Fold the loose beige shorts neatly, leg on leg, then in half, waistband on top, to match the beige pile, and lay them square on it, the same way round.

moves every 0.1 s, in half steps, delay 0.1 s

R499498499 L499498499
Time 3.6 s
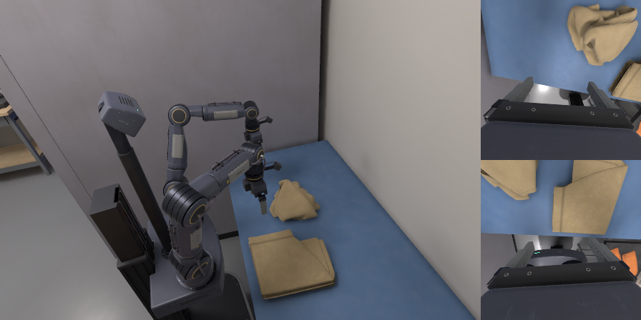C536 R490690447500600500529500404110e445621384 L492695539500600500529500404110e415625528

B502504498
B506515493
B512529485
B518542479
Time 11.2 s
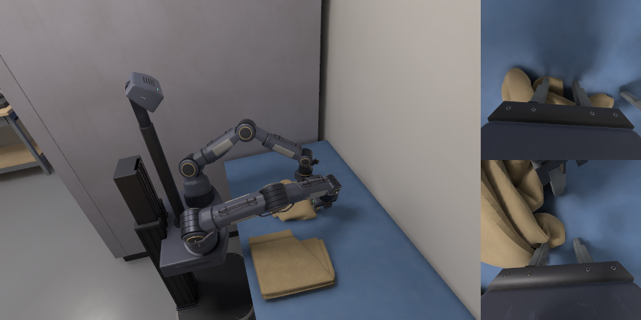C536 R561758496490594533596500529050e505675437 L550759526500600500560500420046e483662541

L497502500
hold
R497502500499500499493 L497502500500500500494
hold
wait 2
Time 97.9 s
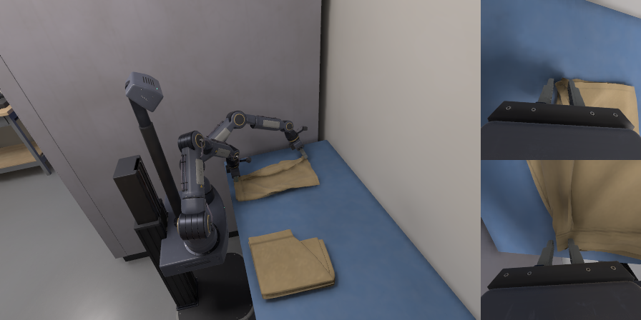C536 R457754566496597525516525405028e425647501 L563753598544588483511476403028e469669585

R497448503e486484486 L497450503
R497438497e487478479 L497438497
R498436493e490476476 L498432493
R501456493e496484485 L500452492e492486500
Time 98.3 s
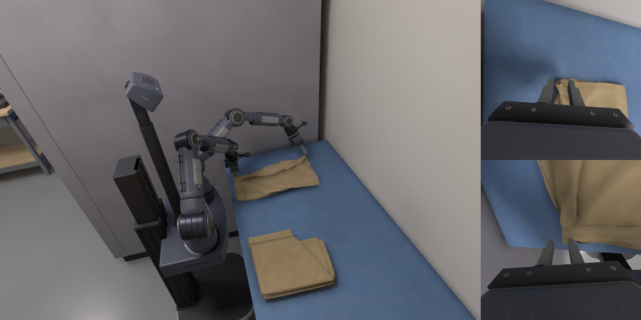C536 R457745567496597525516526405028e423643498 L563745599544588484511476403028e467666585

Re499496496
L499500499
hold
hold
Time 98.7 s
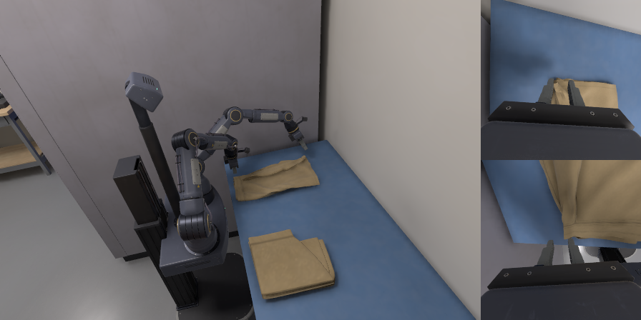C536 R457740567496597525516526405028e422641496 L563739598544588484511476403028e466664585

hold
R499498496
hold
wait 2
R503504480509500503504 L499496499
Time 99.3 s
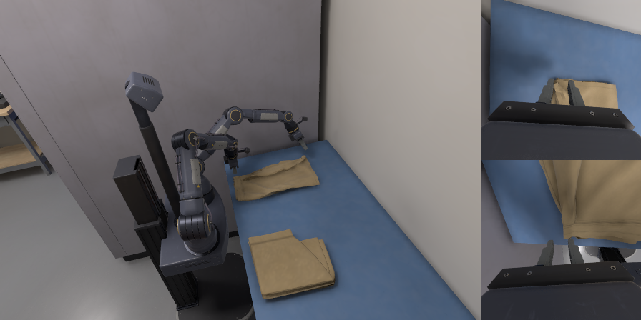C536 R457740566496597525516526405028e422641496 L563739598544588484511476403028e466664585

R507510462514498503509 L499494499500500500504
R515510442516492501500 L497492497500492503500
R518506433514484497511 L493490496497484506511
R522500429507474493500 L487490490496474510500
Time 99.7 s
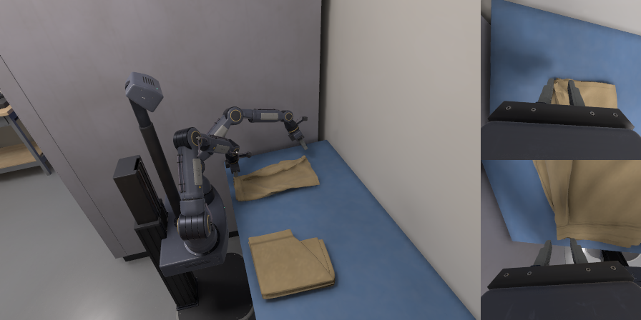C536 R459741560494594533518533407037e427636490 L563738598544588484513476404032e466663584

R522494435501468490504 L481490485496468513507
R525490440498466487500 L476490479497466514500
R525488443497468489504 L470492474496468513507
R526486445497468489500e517484469 L464490468496468513500
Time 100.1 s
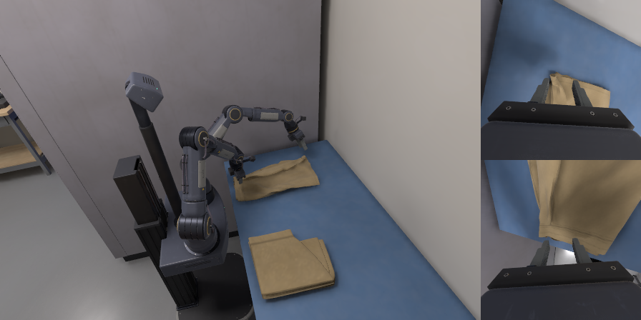C536 R463741546494594534539534414046e436630480 L560737596539592491535476410046e466657579

R528486446497468489504 L460490467495466514507
R528486449496466487500 L458492462496466516500
R529484450497466486504 L457494461496466516507
R528484452498466487500 L457494461495466514500
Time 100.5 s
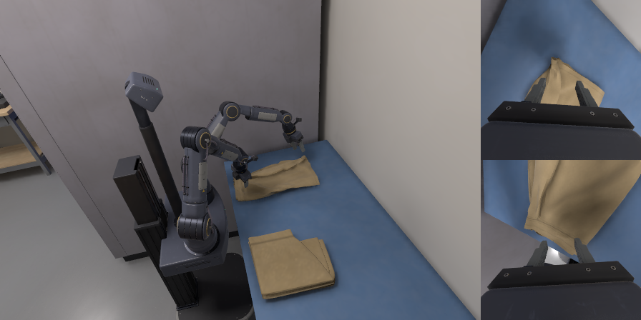C536 R469738535494595531561528426054e440626473 L552735590531595496558478422060e464649573

R528486454497468489505 L457496464496466513506
R526486456497466489500 L460496464496466513500
R526486456497466489505 L461498465496466513507
R528486457496466490500 L464500468494466511500
